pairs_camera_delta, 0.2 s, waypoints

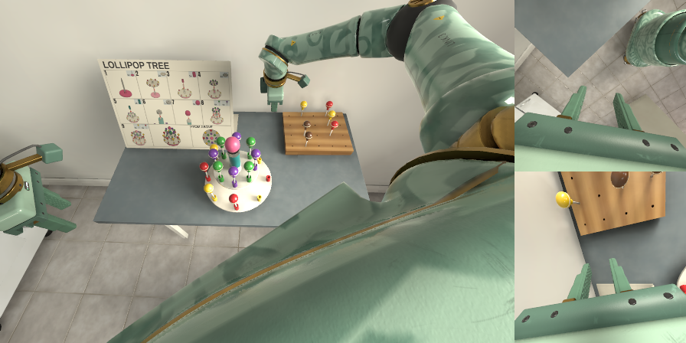R 59 -240 717, 5 26 96, -1 96 -26, 32. L -396 89 418, 0 50 86, 57 71 -42, 48. Base. Head -33 60. Camera 639, 0 -51 -86

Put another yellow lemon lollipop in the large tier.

R: position x=+55 y=-14 z=+17 rotation rx=+6.0 ry=-1.0 rz=+0.7 | L: position x=+0 y=+0 z=+0 | base forward=+0 left=+0 turn_left=+0.0 | head pan=+0.2 tilt=+0.0
